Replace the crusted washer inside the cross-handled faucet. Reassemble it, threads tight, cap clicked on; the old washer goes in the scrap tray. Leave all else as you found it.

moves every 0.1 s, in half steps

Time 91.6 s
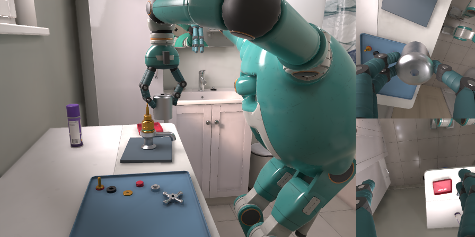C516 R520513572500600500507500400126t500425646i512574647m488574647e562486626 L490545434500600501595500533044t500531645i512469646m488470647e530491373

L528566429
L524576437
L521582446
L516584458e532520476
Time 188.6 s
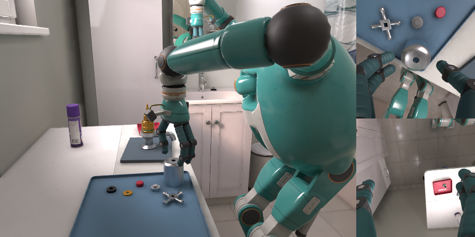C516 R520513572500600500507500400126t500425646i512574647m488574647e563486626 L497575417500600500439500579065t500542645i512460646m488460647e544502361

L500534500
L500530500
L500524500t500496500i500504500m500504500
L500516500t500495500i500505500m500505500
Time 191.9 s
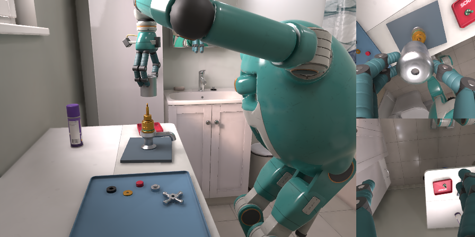C516 R520513572500600500507500400126t500425646i512574647m488574647e563486626 L476535473501600500543500590044t500531645i512469647m488471646e507491406

L487538531501530501500
L495552513500520500500
L498562504
L501564501
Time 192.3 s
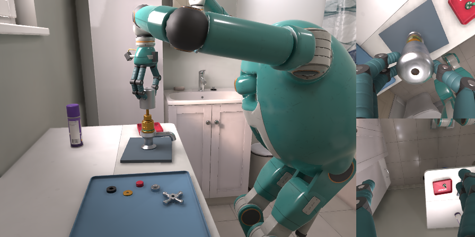C516 R520513572500600500507500400126t500425646i512574647m488574647e563486626 L475547476501600500554500584044t500531645i512469647m488471646e505498409

L500562500501500501500
L500550500
L501536499
L500524500e500504497
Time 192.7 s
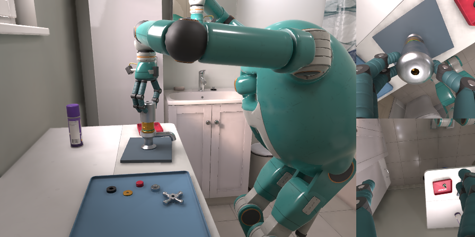C516 R520513572500600500507500400126t500425646i512574647m488574647e563486626 L475557476500600500554500584044t500531645i512469647m488471646e505504407

L500516500
L500506500
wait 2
L500500500
hold
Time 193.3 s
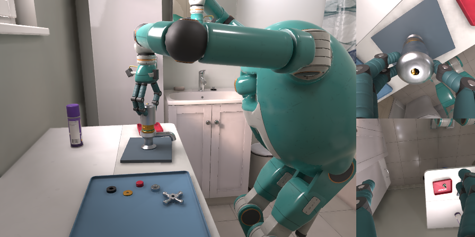C516 R520513572500600500507500400126t500425646i512574647m488574647e563486626 L475559476500600500554500584044t500531645i512469647m488471646e505504407

L500502497
L499504496
L500506497
L500508500
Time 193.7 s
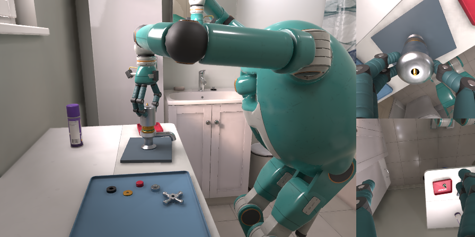C516 R520513572500600500507500400126t500425646i512574647m488574647e563486626 L475560475500600500554500584044t500531645i512469647m488471646e505504407

L500510500
L500508500
L500508500
L500510500
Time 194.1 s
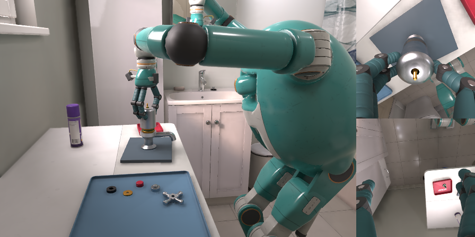C516 R520513572500600500507500400126t500425646i512574647m488574647e563486626 L475562475500600500554500584044t500531645i512469647m488471646e505505407

L500510500
L500508500
L500508500
L500510500
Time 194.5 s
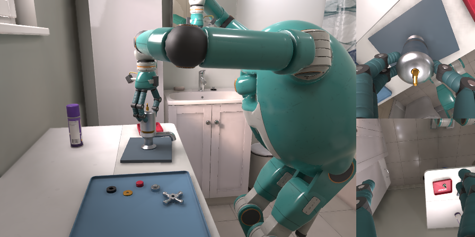C516 R520513572500600500507500400126t500425646i512574647m488574647e563486626 L475564475500600500554500584044t500531645i512469647m488471646e505507406

L500510500
L500508500
L500504500
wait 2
L500500500t500485497i500511498m500512498
Lt500499502i500499502m500499502
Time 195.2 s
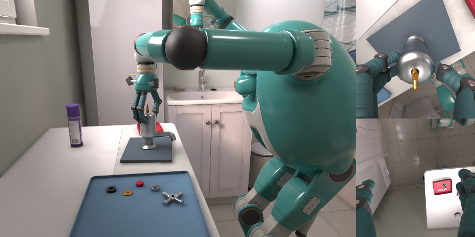C516 R520513572500600500507500400126t500425646i512574647m488574647e563486626 L475566475500600500554500584044t500531645i512469647m488471647e504508406

Lt500521505i500478504m500480504
L500502500t500538501i500464501m500464502
Lt500537498i500466498m500464498
hold
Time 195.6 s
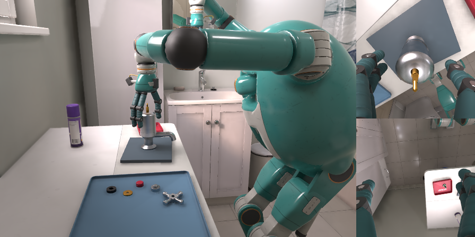C516 R520513572500600500507500400126t500425646i512574647m488574647e563486626 L475566475500600500554500584108t500563649i512438650m488440650e504508407

Lt500510497i500488497m500486496
Lt500505498
Lt500504499m500496499
hold
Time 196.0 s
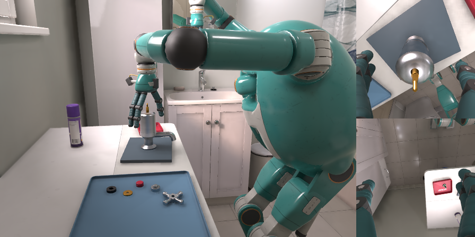C516 R520513572500600500507500400126t500425646i512574647m488574647e563486626 L475566475500600500554500584126t500574645i512427647m488426646e504508407

Lt500498500i500502500m500503500
L500490500t500487500i500511500m500512500
L500478500i500512500m500512500
L500464500t500490500i500511500m500511500
